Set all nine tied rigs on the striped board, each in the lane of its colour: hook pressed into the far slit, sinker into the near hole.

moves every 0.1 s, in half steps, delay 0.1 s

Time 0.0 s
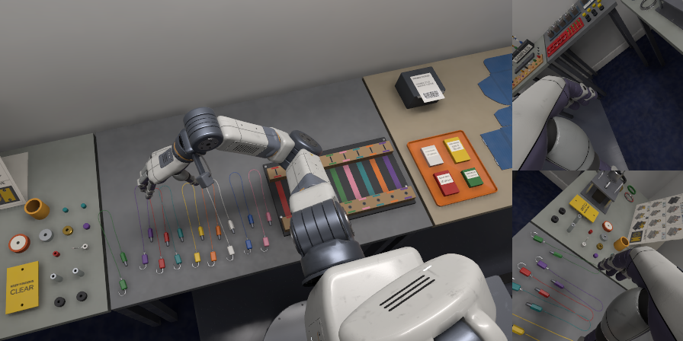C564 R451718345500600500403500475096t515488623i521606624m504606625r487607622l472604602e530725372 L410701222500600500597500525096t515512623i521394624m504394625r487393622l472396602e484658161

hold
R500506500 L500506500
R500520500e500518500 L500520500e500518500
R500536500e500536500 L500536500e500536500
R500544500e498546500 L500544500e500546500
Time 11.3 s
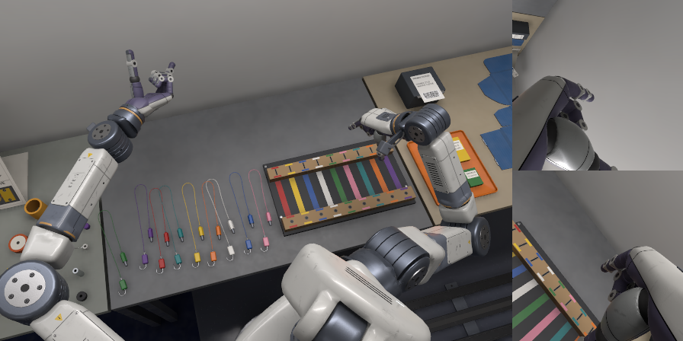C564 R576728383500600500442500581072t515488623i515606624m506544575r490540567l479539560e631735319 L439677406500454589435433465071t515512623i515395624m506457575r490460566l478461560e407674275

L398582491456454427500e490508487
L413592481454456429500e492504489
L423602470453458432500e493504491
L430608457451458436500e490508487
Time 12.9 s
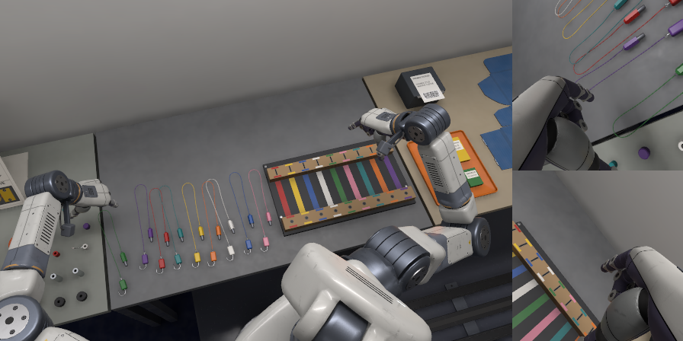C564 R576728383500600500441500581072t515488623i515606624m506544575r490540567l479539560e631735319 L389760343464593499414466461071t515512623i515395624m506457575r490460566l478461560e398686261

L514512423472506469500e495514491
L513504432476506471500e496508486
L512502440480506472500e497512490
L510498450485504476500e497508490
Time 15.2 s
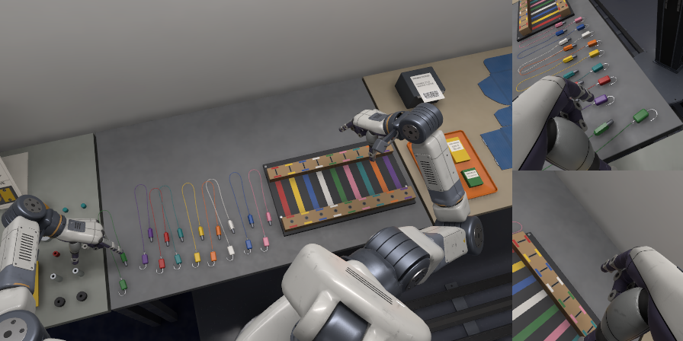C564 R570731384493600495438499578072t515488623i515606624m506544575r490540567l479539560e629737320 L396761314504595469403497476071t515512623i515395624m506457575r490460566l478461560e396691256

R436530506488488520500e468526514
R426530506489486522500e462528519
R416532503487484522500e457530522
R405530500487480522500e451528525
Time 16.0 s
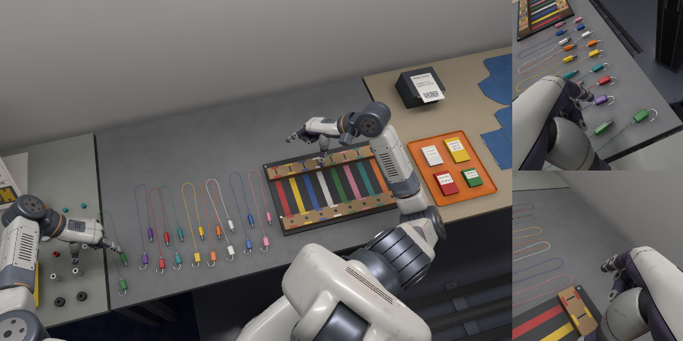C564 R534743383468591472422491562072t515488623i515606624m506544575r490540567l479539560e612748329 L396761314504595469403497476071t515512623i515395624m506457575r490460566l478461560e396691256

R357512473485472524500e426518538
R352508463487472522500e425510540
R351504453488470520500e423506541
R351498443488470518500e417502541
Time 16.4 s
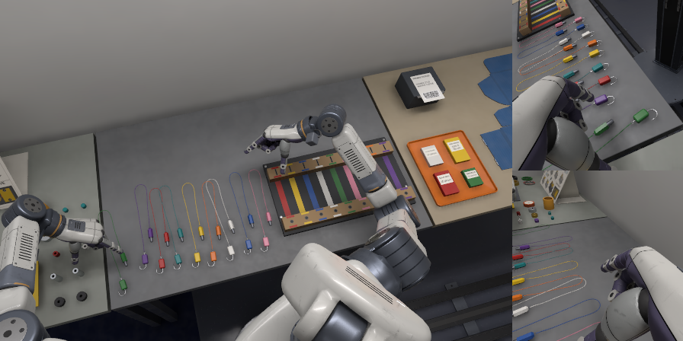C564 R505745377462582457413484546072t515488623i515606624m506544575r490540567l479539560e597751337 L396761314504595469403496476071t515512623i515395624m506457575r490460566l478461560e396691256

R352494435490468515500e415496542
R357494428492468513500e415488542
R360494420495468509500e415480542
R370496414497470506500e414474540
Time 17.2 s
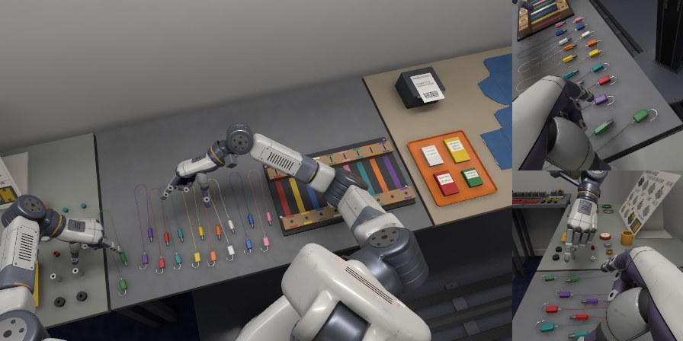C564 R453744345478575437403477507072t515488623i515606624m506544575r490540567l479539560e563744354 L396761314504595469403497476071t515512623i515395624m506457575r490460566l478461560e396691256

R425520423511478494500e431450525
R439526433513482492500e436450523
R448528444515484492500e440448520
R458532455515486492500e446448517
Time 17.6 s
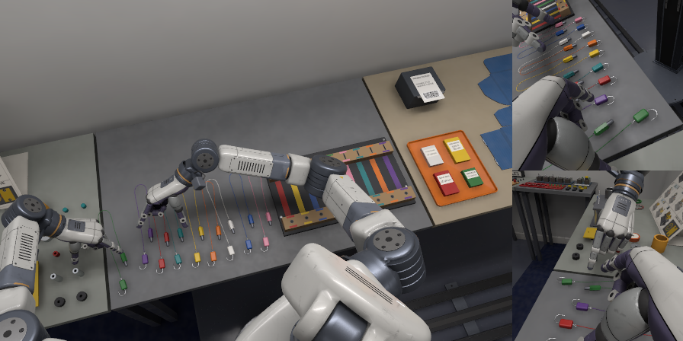C564 R439749330491580441402483490072t515488623i515606624m506544575r490540567l479539560e548734359 L396761314504595469403497476071t515512623i515395624m506457575r490460566l478461560e396691256

R463534467517488492500e451446515
R471534478519492491500e457450512
R476532485519494491500e461452509
R481530492517494494500e467456506
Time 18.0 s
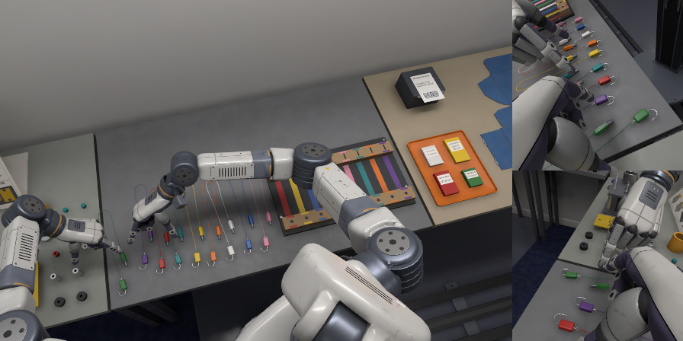C564 R432756324501587451402490481072t515488623i515606624m506544575r490540567l479539560e537724362 L396761314504595469403497476071t515512623i515395624m506457575r490460566l478461560e396691256

R486528500517494494500e470458504
R489526506515496494500e474462503
R491520505514498496500e478468503
R493516507512498496500e484474502
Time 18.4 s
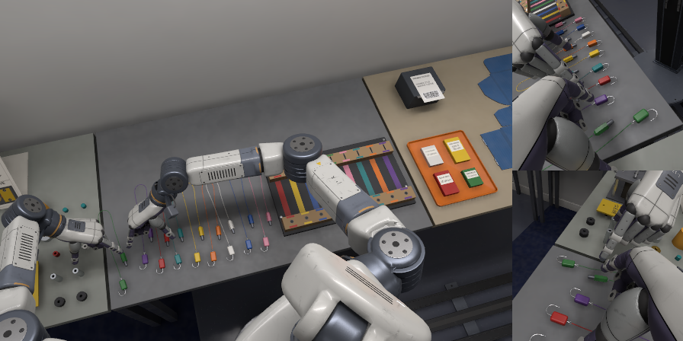C564 R430762325507592461403497477072t515488623i515606624m506544575r490540567l479539560e531715363 L396761314504595469403497476071t515512623i515395624m506457575r490460566l478461560e396691256

R495512507510498499500e490482501
R497508506506500499500e492488501
R499504504504500499500
hold
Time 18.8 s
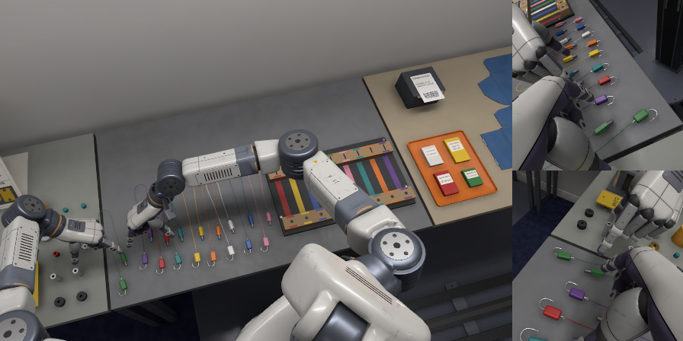C564 R429764326508594466403500476072t515488623i515606624m506544575r490540567l479539560e528711363 L396761314504595469403497476071t515512623i515395624m506457575r490460566l478461560e396691256

hold
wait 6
R497506496t500511502i500489502 Lt500489501i500516500
R497512494 Li500517498
R494522489t500512500i500487499 Lt500488501i500515494
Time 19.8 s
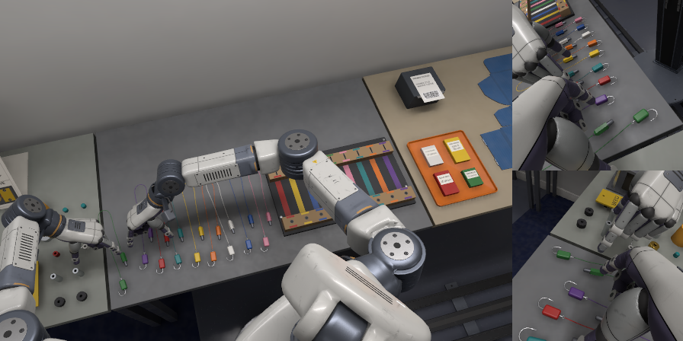C564 R428765326508594467403500476062t515494625i515598626m506544575r490540567l479539560e528711363 L396761314504595469403497476059t515506624i515405625m506457575r490460566l478461560e396691256

R492530487t500509496i500489492 Lt500490496i501513484
R490536483t500509492i500488486 Lt500488489i501511486
R490534483t501512484i501489485 Lt500487483i501510491
R492528487t501510486i501490490 L500500498502500502500t501490486i501509498
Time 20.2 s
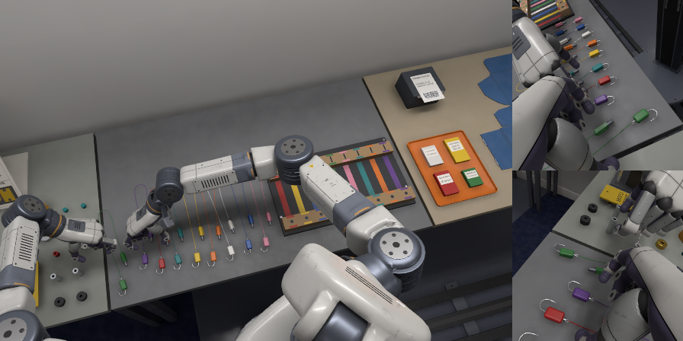C564 R427771323508594467403500476039t516508619i516581614m506544575r490540567l479539560e526714361 L396761314504595469403497476035t516490617i516423608m506457575r490460566l478461560e396691256

R495518491t500511490i501490496 Lt501489493i501511500
R497508494t501511496i501494499 L500500500t501490498i501505500
R500504498t501506499i501495500 Lt501491500i500501500
Rt500504500i500499500 Lt500496498i501506497m500500498r500500498l501500498
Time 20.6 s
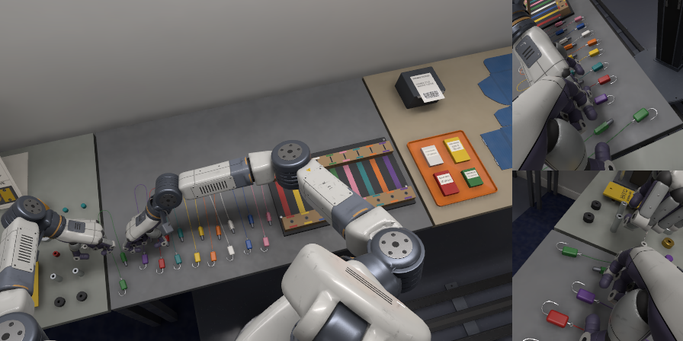C564 R426774321508594467403500476020t517522606i517570608m506544575r490540567l479539560e525716359 L396761314504595470403496476016t517476607i517433608m506457575r490460566l478461560e396691255

Rt500503499i501493498m500500498r500500498l500500499 Lt500502500i500503500m500499500r500500499l501500500
Rt500499500i500497500m500499500r500500499l500501500 Lt500499500
Rt500502500m500500501 Lt501497500m500500501r500500501
Rt500503499i500496499m500500501 Li500501500
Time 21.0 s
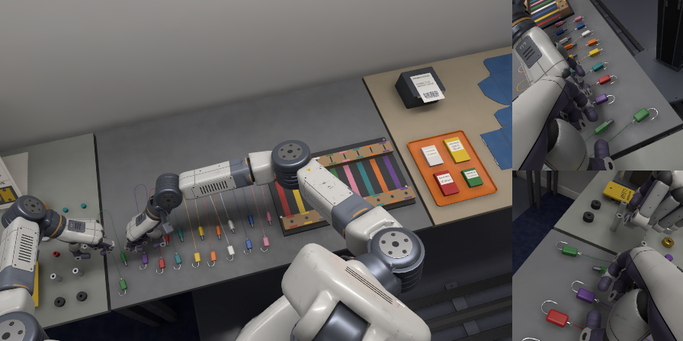C564 R426774322508594467403500476015t517524606i518566607m506543574r490540566l479539559e525716359 L396761314504595470403496476013t517474607i518436608m506456574r490460566l479461560e396691255

R498502500t500502500i500501500 Lt501491496i502509495m500500498r500500499l500500498
R496506497t501505498i501495498m500500499r500500499l500500499 Lt500499500i500499500m500499500r501500500l500501500
R491514493500502500500t501500501i500502501m500501500r500500501l500499500 Lm500500501r500500501
R487524490t500500501r500500501 Li499495502m500500501r500500501l500500501
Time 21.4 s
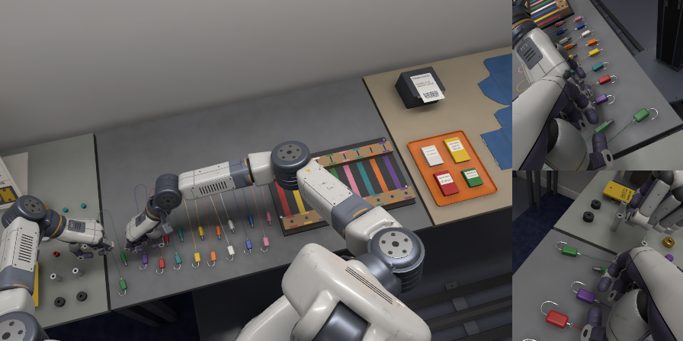C564 R425775321508594467403500476009t517529605i518563607m506543574r490540565l479540559e524717359 L396761314504595470403496476006t518468605i518438607m506456574r490460566l479461559e396691255

R482530486500502500500m500500501
R480536485500502500500
R482538486
R486538488500502500500e483514478
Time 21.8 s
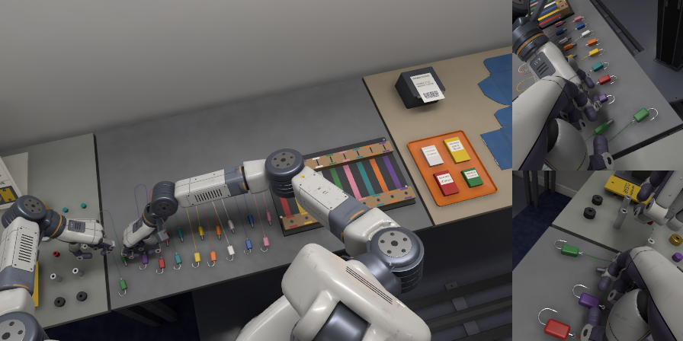C564 R422781318508594467403500478012t517528607i518566608m506544575r490540566l479539560e521720355 L396761314504595470403496476010t518471606i518435608m506456574r490460566l478461560e396691255

R491532493e488510483
R496528497
R500522500
R500514500
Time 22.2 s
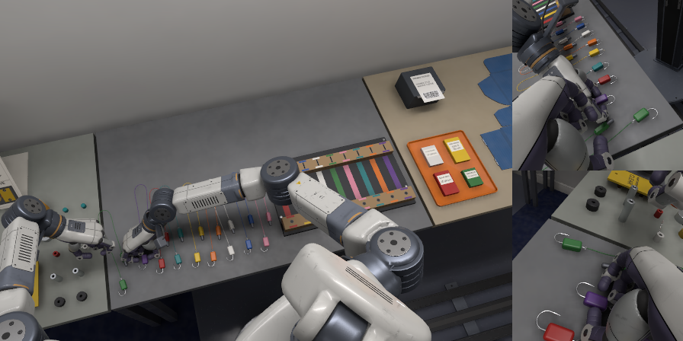C564 R420787317507594466402500479012t517528606i518566608m506544575r490540566l479539560e519723351 L396761314504595470403496476010t518471606i518435608m506456574r490460566l478461560e396691255

hold
R500514500i499500500
Rt499499501
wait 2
R502504502
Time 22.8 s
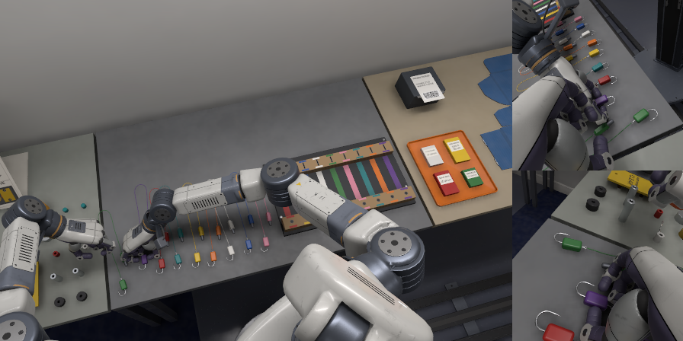C564 R420787317507594467402500479011t518528605i518565607m506543575r490540566l479539560e518723351 L396761314503595470403496476010t518471606i518435608m506456574r490460566l478461560e396691255

R502494502i499501501
R507476507
R511456511t499499501
R518444516i500499500
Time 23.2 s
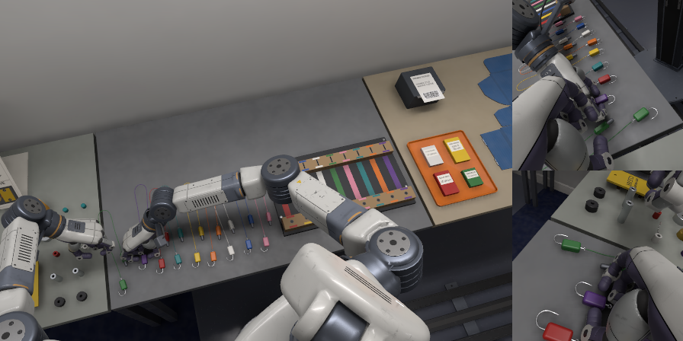C564 R421785318507594467402500479012t517528607i517566608m506543575r490540566l479539560e519722352 L396761314504595470403496476010t518471606i518435608m506456574r490460566l478461560e396691255

R520446517t501500500
R518458518e520472528
R514472512
R507486507
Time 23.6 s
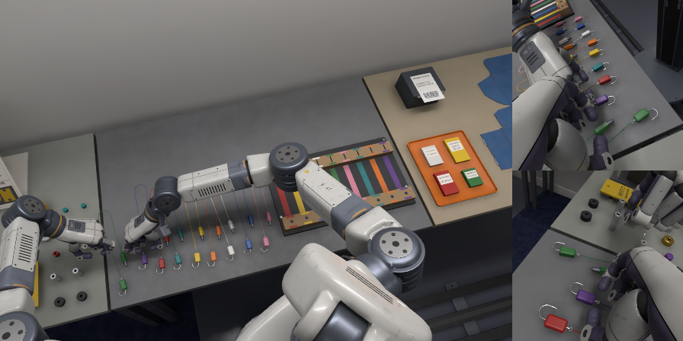C564 R425775321507594467402500479012t518527607i517566608m506543575r490540566l479539560e523717358 L396761314504595470403496476010t518471606i518435608m506456574r490460566l478461560e396691255

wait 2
R500500500
hold
R498502498
R496508497
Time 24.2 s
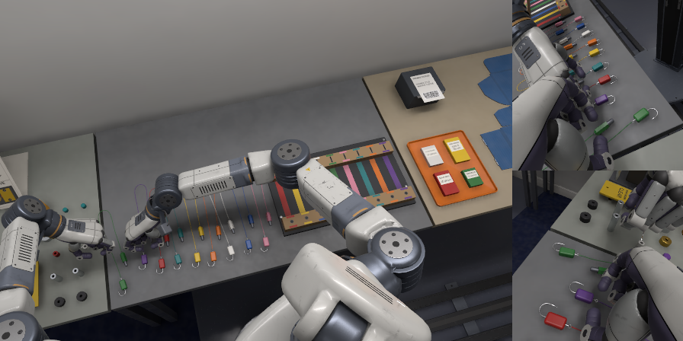C564 R425774322507594467402500479012t518527607i517566608m506543575r490540566l479539560e524716359 L396761314504595470403496476010t518471606i518435608m506456574r490460566l478461560e396691255

R491516491
R486524488500498500500
R482532484500496500500
R482538482
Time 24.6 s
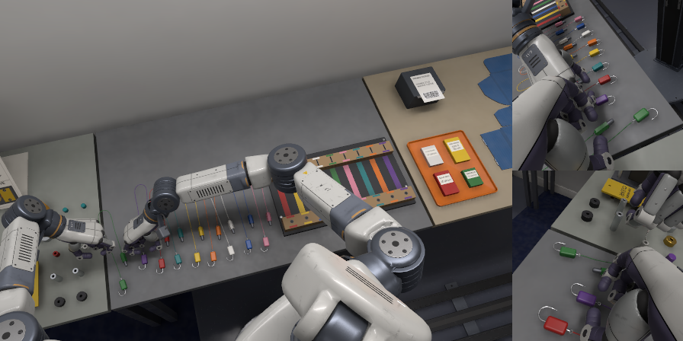C564 R423777320508594467403500478012t518527607i517566608m506543575r490540566l479539560e522717357 L396761314504595470403496476010t518471606i518435608m506456574r490460566l478461560e396691255

R484540484500498500500
R487538490500498500500
R491532495
R497526496
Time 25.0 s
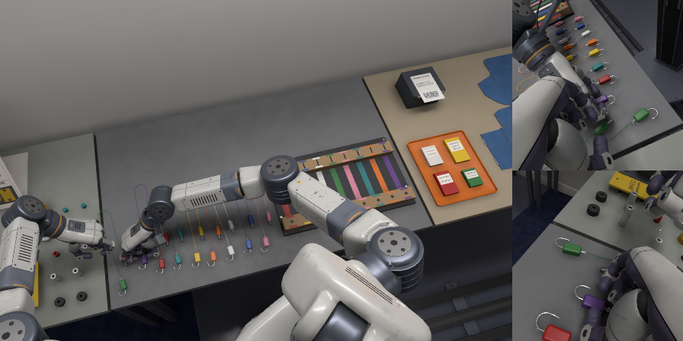C564 R420785317509594466403500476012t518527607i517566608m506543575r490540566l479539560e518722351 L396761314504595470403496476010t518471606i518435608m506456574r490460566l478461560e396691255

R500520498
R500514500
R500514502t499501500i500501500
hold
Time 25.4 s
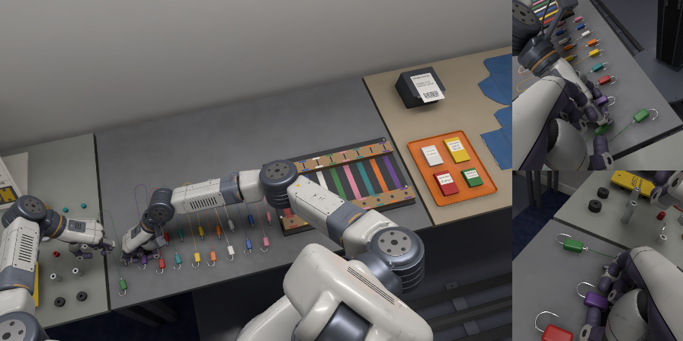C564 R420787317508594466403500476012t518527606i518565607m506543575r490540566l479539560e517724349 L396761314503595470403496476010t518471606i518435608m506456574r490460566l478461560e396690255

hold
Rt498500501
hold
Rt498504501i500496501
Rt499504501
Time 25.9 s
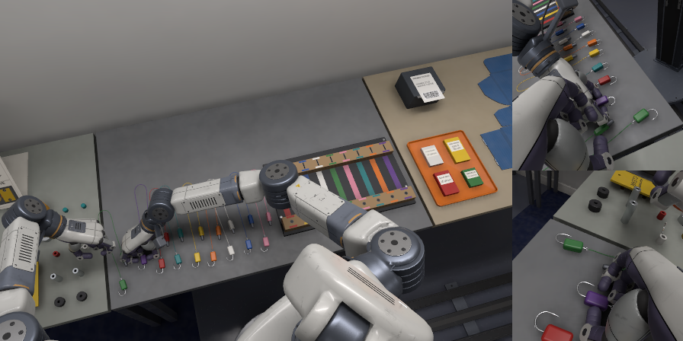C564 R420787317508594466403500476011t518528606i518565607m506543575r490540566l479539560e517724349 L396761314503595470403496476010t518471606i518435608m506456574r490460566l478461560e396691255

R502510500t499504501i500496501
R502508500t499503501i500496501
R502506502i500495500
R502506502i500497500
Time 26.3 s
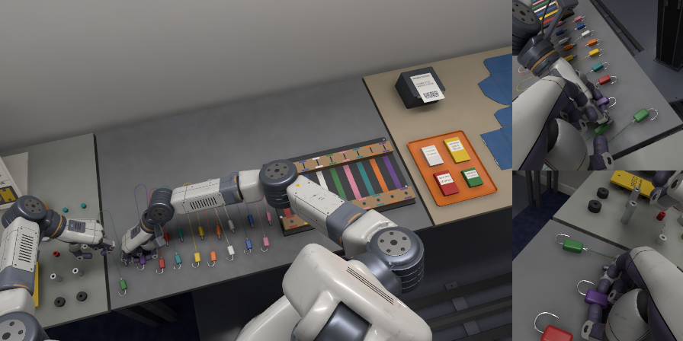C564 R419787317508594466403500476005t518532607i518561608m506543575r490540566l479539560e517724349 L396761314503595470403496476010t518471606i518435608m506456574r490460566l478461560e396691255

R502504502t499500499i500498499m500500499r500500499
R502502502t500502498i501497498m500500497r500500497l501501498
R502498502t500504497i501495497
R504484501i501496498m500500497r500500497l501500497
R504466503t500502500i500496499m500500497r500500497l500500497e507476519
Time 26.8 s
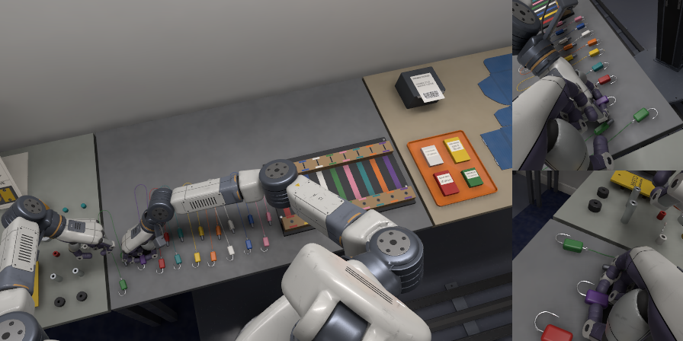C564 R420787317508594467403500476004t518533605i518560607m506543572r490540564l479540558e518724350 L396761314504595470403496476010t518471606i518435608m506456574r490460566l478461560e396691255

R510446511502502500500t500501500i500497499m500500497r500500497e512462533
R519430520504504497500m500500497l500500498e520452542
R533426534509506495500t500502499m500500497r500501498l500501498e531442550 L505502507
R545426547513510492500i501496498 L510504517
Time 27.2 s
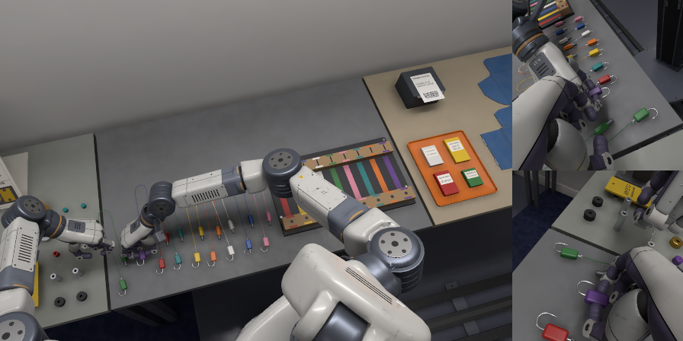C564 R422778319508594468403501477004t518533606i518560608m506544568r490540561l479540555e520717356 L396761314504595470403496476010t518471606i518435608m506456574r490460566l478461560e396691255

R557436561517514490500t500503499i501495498m500501498r500501498l500501498 L520508530
R566446572519516487500t500504498m500501498r500501498 L528510541
R571450579519516487500i501494498m500501498l500501498e558436545 L537514554e523510551
R571452579519516487500t500505497i501494497m500501498r500501498e560436538 L540516561e529510563
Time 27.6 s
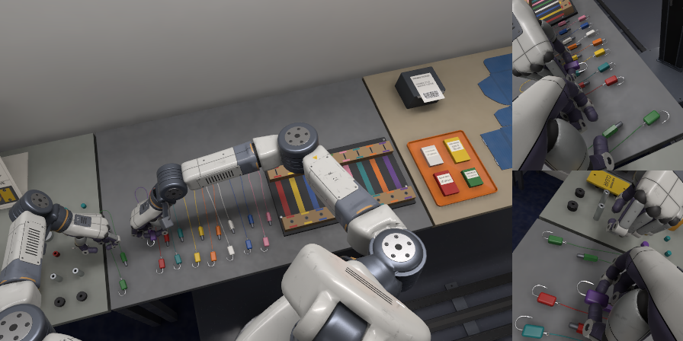C564 R433765331512597478401509487004t518533606i518560608m506544565r490541558l478541553e530704366 L399763319504595470403496476010t518471606i518435608m506456574r490460566l478461560e398692260

R573452579520516487500e559438533 L543518563500500500500
R571454577520516487500m500500499r499501499e560446526 L542520559
R571454579520516487500m500500499r499501499e555446521 L541524549
R569456578520516487500 L538530541
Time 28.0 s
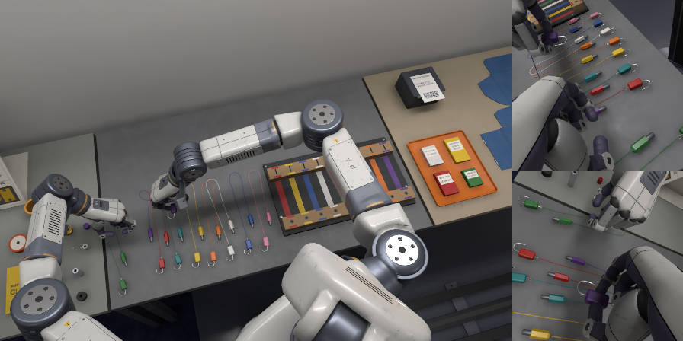C564 R447755347518598489402518500004t518533606i518559608m506545563r490542557l478542551e542692373 L408766331504595469403496476010t518471606i518435608m506456574r490460566l478461560e404695271

R564458570519516489500 L532532530
R554464559515512490500 L527530519
R540474543511508492500t500504499 L519524510
R524482529507506495500t500502499i500497498 L511518507
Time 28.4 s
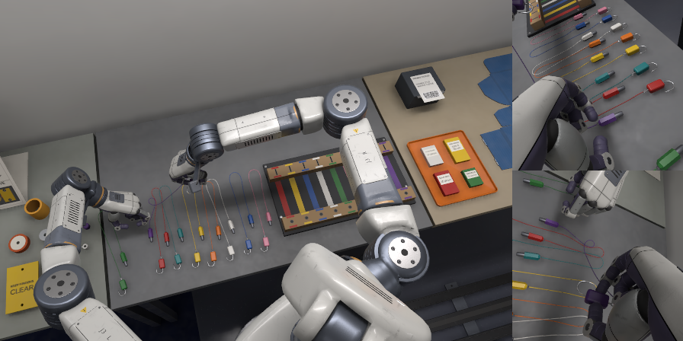C564 R461747362524597499404524513004t518533606i518559608m506545563r490543556l478542551e553684376 L415772338504595469403496476010t518471606i518435608m506456574r490460566l478461560e410699278

R512492515t500501500i500497499m500499502r500500501l501500501 L504510503
R503498506502502498500t500501499m500499503r500500502l501499502
Rr500499502
Rm500500502
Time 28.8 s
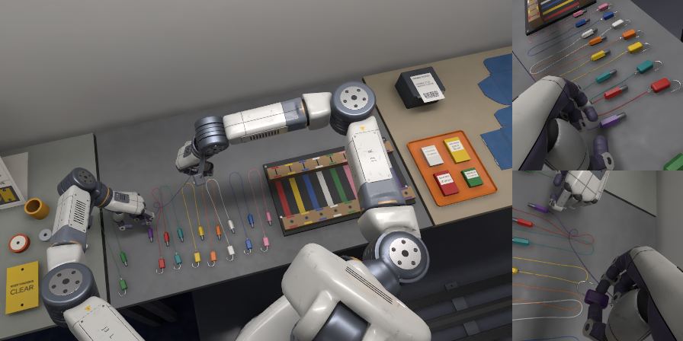C564 R464744366526596502405526517004t518533606i518560608m506544565r490542557l479541552e556682376 L416774339504595470403496476010t518471606i518435608m506456574r490460566l478461560e411701279

hold
hold
hold
hold
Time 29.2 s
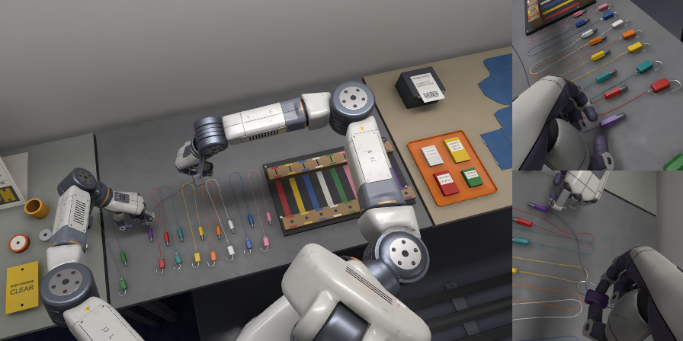C564 R464744366527596502405526517004t518533606i518560608m506544566r490542558l479541553e555682376 L416774339504595470403496476010t518471606i518435608m506456574r490460566l478461560e411701279

L506506497500500498500
L512514496499498496500
L518526496501498494500
L522532495503496492500
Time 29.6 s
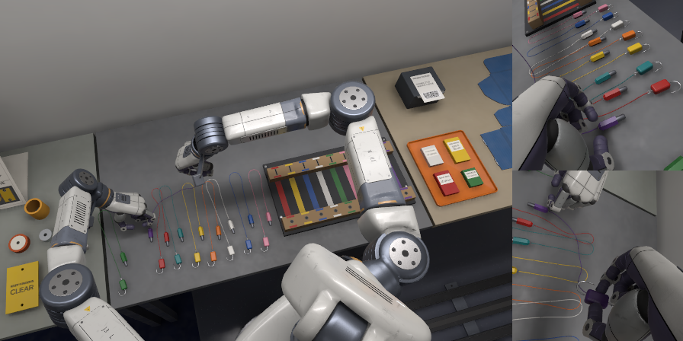C564 R464744366527596502405526517004t518533606i518560608m506544566r490542558l479541553e555682376 L417776338505595469403497476010t518471606i518435608m506456574r490460566l478461560e411702279

L522538495503496492500
L517540494501496494500
L510534497
L504526499500500498500
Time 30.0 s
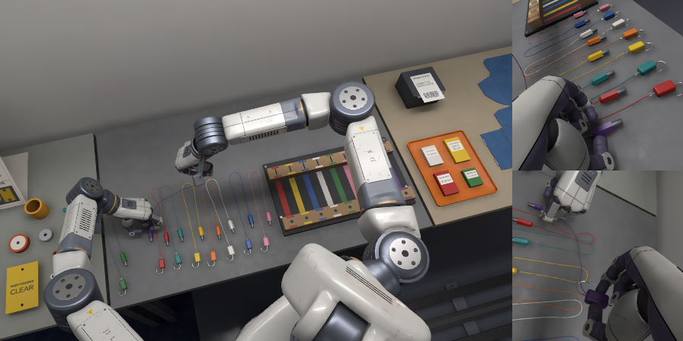C564 R464744366527596502405526517004t518533606i518560608m506544566r490542558l479541553e555682376 L421783337511595471404503474010t518471606i518435608m506456574r490460566l478461560e411707277

L500516502
L502512500
hold
hold
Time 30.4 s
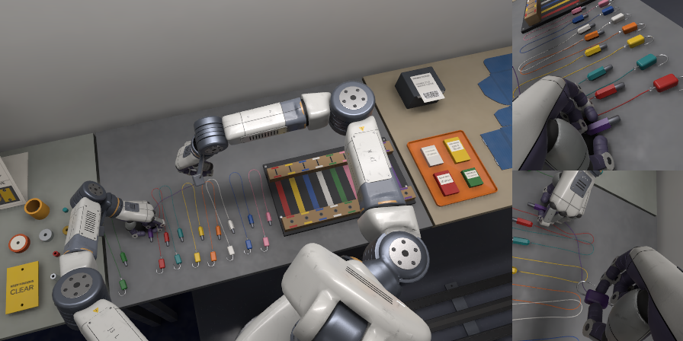C564 R464744366527596502405526517004t518533606i518560608m506544566r490542558l479541553e555682376 L422787337512595471404504474010t518471606i518435608m506456574r490460566l478461560e413710279

hold
hold
hold
hold
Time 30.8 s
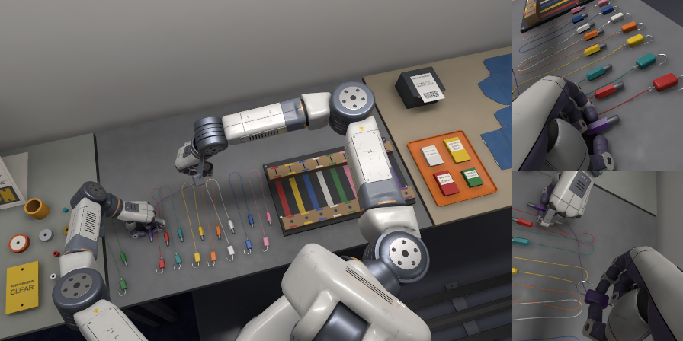C564 R464744366527596502405526517004t518533606i518560608m506544566r490542558l479541553e555682376 L422787337512595471404504474010t518471606i518435608m506456574r490460566l478461560e413710278

L498502500
L498504500
L500504500
hold
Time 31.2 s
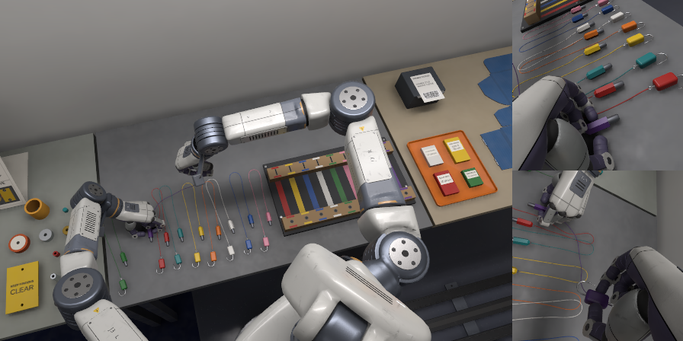C564 R464744366527596502405526517004t518533606i518560608m506544566r490542558l479541553e555682376 L422787337512595471404504473009t518470606i518435608m506456574r490460566l478461560e414710279

R500500500
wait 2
Lt500495500i501505500
hold
Li500505500
Li500505500
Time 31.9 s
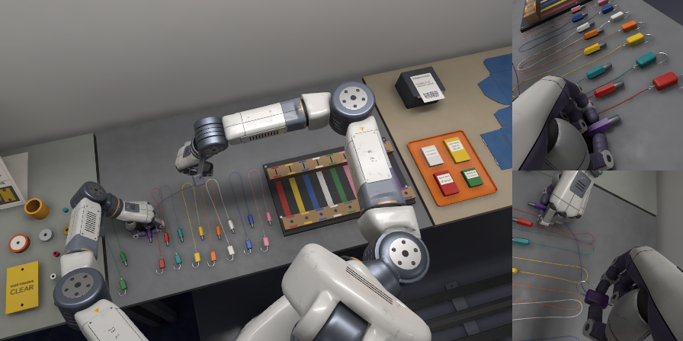C564 R464744366527596502405526517004t518533606i518560608m506544566r490542558l479541553e555682376 L422787337511595471404503474004t518467606i518439608m506456574r490460566l478461560e414710279

Lt500502500i500501499
Lt500500499i501503498m500500498r500500498l500500498
L500502500t500497498i501504497m500500497r500500497l501500497
Lt500496498m500500497r500500497
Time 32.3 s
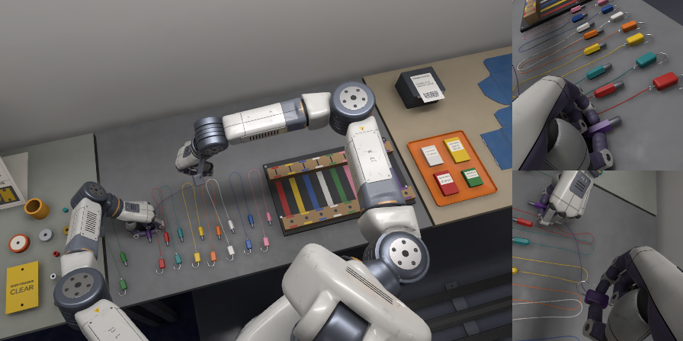C564 R464744366527596502405526517004t518533606i518560608m506544566r490542558l479541553e555682376 L422787337511595471404503474003t518467605i519441607m506456573r490460565l478461559e414710279

Lt500495498i500505498m500500497r500500497l501499497
Lt500496499i500505499m500500497r500500497
Lt500498500i501503500m500500497r500500497l500500498
Lt500499500m500500497r500500497l500500498
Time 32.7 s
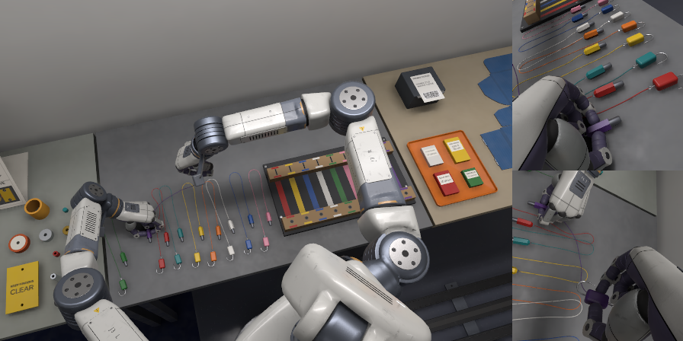C564 R464744366527596502405526517004t518533606i518560608m506544566r490542558l479541553e555682376 L422787337512595471404504474002t518466605i518442607m506456569r490460561l479460555e414711279

L500500500t500498499m500500497r500499498
L500498500t500497499i500504498m500500497r500499498l500499498
L500488500i500505498r500499498
L500474498m500499498l500499498e485476492
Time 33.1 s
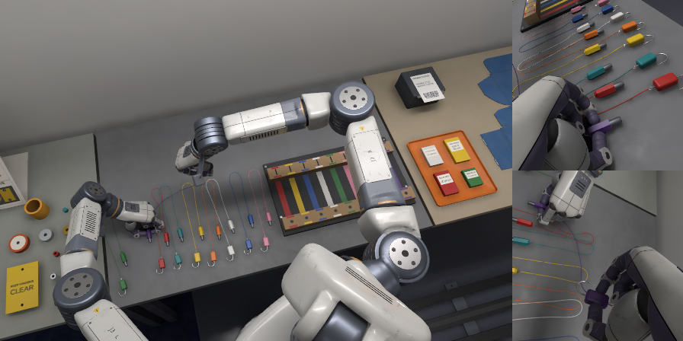C564 R464744366527596502405526517004t518533606i518560608m506544566r490542558l479541553e555682376 L422787337512595471404504474002t518466606i518442608m506456565r490459559l479460553e413710279

L501454496502500500500t500496499m500499499r499499499l500499499e471460482
L505432491504500499500t500497499i501503499
L510414485508500501500m500500501r500499501l500500501
L515400478512502500500m500500502
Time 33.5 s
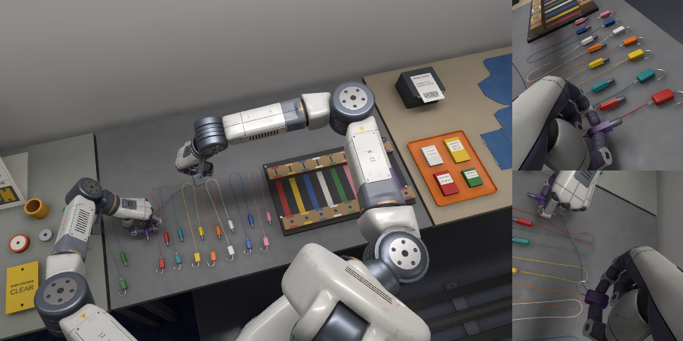C564 R464744366527596502405526517004t518533606i518560608m506544566r490542558l479541553e555682376 L423777336511595473404504474002t518466606i519443608m506455564r490458557l478459552e408704275

L526396468516502500500l501501501e450428424
L533394459518504502500r500500501l501501501
L537402457518504502500t500496498
L535416461518504500500t500495498i500504498m500500499r500500499l500499499
